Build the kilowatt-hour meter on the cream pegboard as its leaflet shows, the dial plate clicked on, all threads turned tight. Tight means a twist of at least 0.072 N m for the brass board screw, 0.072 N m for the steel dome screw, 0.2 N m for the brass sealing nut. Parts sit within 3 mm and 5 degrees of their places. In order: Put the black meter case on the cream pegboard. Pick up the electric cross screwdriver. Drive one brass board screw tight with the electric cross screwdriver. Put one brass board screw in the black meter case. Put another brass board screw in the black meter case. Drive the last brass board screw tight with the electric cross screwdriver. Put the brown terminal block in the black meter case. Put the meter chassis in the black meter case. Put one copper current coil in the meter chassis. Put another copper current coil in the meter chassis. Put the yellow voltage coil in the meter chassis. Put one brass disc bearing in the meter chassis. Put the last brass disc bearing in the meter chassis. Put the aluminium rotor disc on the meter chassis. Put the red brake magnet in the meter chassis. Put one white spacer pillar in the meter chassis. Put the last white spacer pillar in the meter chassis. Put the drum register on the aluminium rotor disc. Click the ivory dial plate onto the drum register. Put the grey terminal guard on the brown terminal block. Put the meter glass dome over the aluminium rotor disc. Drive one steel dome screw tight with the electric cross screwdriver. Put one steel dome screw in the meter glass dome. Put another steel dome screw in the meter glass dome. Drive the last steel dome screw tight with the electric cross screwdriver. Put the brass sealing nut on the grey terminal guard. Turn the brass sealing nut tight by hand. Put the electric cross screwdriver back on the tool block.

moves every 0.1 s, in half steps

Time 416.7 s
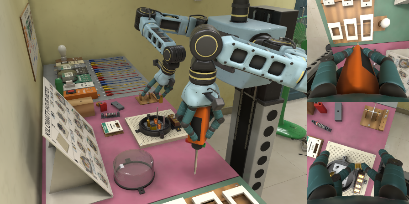C527 R505620514471590533576500565112t518428629i519557634m481514632r481487632e491550563 L528590388500600500403500474019t519517630i519482630m481483630r481517630e601558387

R499462448502412501500 Li502543468m502542469r502457469
R499476441500412500500 Li502543468m502542469r502457469
R499486438500412500500 Li502543468m502542469r502457469
R500490437500412500500 Li502543468m502542469r502457468
R498494436500410500500 Li502543468m502542469r502457468
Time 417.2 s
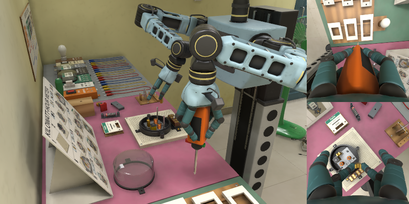C527 R505616503458590515532499595112t518428629i519557634m481514632r481487632e493546559 L527590388500600500403500474019t519517630i519482630m481483630r481517630e601558387

R498500433497410501500 Li502543468m502542469r502457468
R497520434497412501500 Li502543468m502542469r502457469
R497544442497414501500 Li502543468m502542469r502457469
R499570460498432499500 Li502543468m502542469r502457469
R499584477497456501500 Li502543468m502542469r502457468
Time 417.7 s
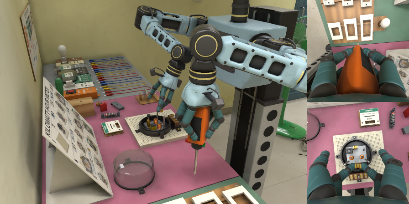C527 R504621490457590490475499597112t518428629i519557634m481514632r481487632e492548559 L527590388500600500403500474019t519517630i519482630m481483630r481517630e601558387

R500580493497478501500 Li502543468m502542469r502457468
R503568499 Li502543468m502542469r502457469
R503544502498496499500 Li502543468m502542469r502457469
Li502543468m502542469r502457469
R502508504 Li502543468m502542469r502457468
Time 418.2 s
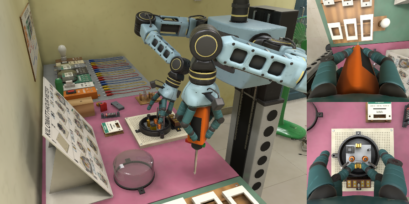C527 R504633488458590485465500594112t518428629i519557634m481514632r481487632e491555557 L527590388500600500403500474019t519517630i519482630m481483630r481517630e601558387

Li502543468m502542469r502457468
Li502543468m502542469r502457469
Li502543468m502542469r502457469
R501500503 Li502543468m502542469r502457469
R502502504498500506500 Li502543468m502542469r502457468
R502506504496500509500 Li502543468m502542469r502457468
R504506505496500509500 Li502543468m502542469r502457468
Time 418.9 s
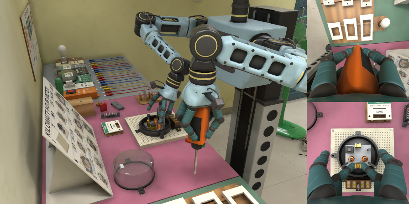C527 R504634488457589484465500594112t518428629i519557634m481514632r481487632e491555557 L527590388500600500403500474019t519517630i519482630m481483630r481517630e601558387

R502506504 Li502543468m502542469r502457469
R502506504 Li502543468m502542469r502457469
R501506503 Li502543468m502542469r502457469
R501506503 Li502543468m502542469r502457468
R501506503 Li502543468m502542469r502457468
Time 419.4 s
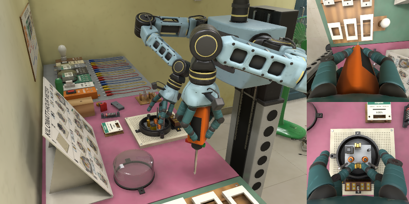C527 R504636488455587483465500594112t518428629i519557634m481514632r481487632e491556556 L527590388500600500403500474019t519517630i519482630m481483630r481517630e601558387

R503506502 Li502543468m502542469r502457469
R503506502 Li502543468m502542469r502457469
R502506501 Li502543468m502542469r502457469
R501508503 Li502543468m502542469r502457468
Li502543468m502542469r502457468
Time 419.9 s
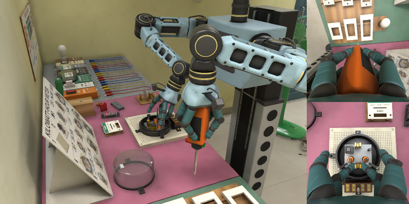C527 R504637488455587483465500594112t518428629i519557634m481514632r481487632e491557556 L527590388500600500403500474019t519517630i519482630m481483630r481517630e601558387

R502506504 Li502543468m502542469r502457468
Li502543468m502542469r502457469
Li502543468m502542469r502457469
R501498503 Li502543468m502542469r502457469
Li502543468m502542469r502457468
